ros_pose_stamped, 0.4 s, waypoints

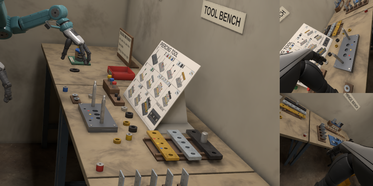R 394 -215 1078, 0 0 -100, 100 0 0, 96, tips 15 -12 123, 21 106 124, 4 106 125. L 304 480 1032, 0 0 -100, -100 0 0, 96, tips 15 12 123, 21 -106 124, 4 -106 125. Base. Camera 1169 -1225 1520, -29 91 -31, 93 34 12
right_pose: {position: {x: 0.3940, y: -0.2153, z: 1.0777}, orientation: {x: -0.707, y: -0.707, z: -0.002, w: 0.001}}
right_gripper: {position: 0.0960}
right_thumb: {thumb_x: 0.0150, thumb_y: -0.0120, thumb_z: 0.1231}
right_index: {index_x: 0.0212, index_y: 0.1056, index_z: 0.1243}
right_middle: {middle_x: 0.0040, middle_y: 0.1063, middle_z: 0.1253}
left_pose: {position: {x: 0.3040, y: 0.4796, z: 1.0317}, orientation: {x: -0.707, y: 0.707, z: 0.000, w: 0.002}}
left_gripper: {position: 0.0960}
left_thumb: {thumb_x: 0.0151, thumb_y: 0.0119, thumb_z: 0.1231}
left_index: {index_x: 0.0212, index_y: -0.1056, index_z: 0.1243}
left_middle: {middle_x: 0.0041, middle_y: -0.1062, middle_z: 0.1253}
base: {forward: 0.0000, left: 0.0000, turn_left: 0.000}

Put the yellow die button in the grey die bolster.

right_pose: {position: {x: 0.3955, y: -0.2127, z: 1.0777}, orientation: {x: -0.707, y: -0.707, z: 0.000, w: 0.000}}
left_pose: {position: {x: 0.3055, y: 0.4821, z: 1.0299}, orientation: {x: -0.707, y: 0.707, z: 0.000, w: 0.000}}
base: {forward: 0.0520, left: 0.0698, turn_left: 0.112}
